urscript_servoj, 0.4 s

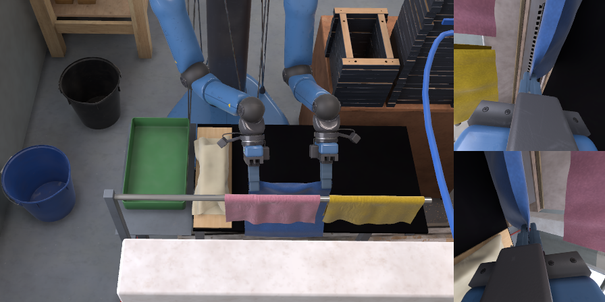R joints -36 24 97 -26 -76 -62, 633 75 179, 78 5 -63, 63 4 78, 6. L joints 9 12 118 6 -78 -96, 628 283 189, 78 2 -62, -62 -2 -78, 2. Torso joints 480. Base. Camera 1361 -18 1542, -53 1 -85, 0 100 1
servoj([-0.6344, 0.4144, 1.7005, -0.4453, -1.3309, -1.0753]) # right
rq_move(238) # right
servoj([0.1638, 0.2015, 2.0546, 0.1073, -1.3623, -1.6791]) # left
rq_move(248) # left
set_torso([0.480])
set_base([0.000, 0.000, 0.0000])

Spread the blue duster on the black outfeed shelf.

servoj([-0.6787, 0.3409, 1.7732, -0.4341, -1.4234, -1.0498]) # right
rq_move(239) # right
servoj([0.1807, 0.1038, 2.1359, 0.1103, -1.4396, -1.6916]) # left
rq_move(255) # left
set_base([0.000, 0.000, -0.0001])
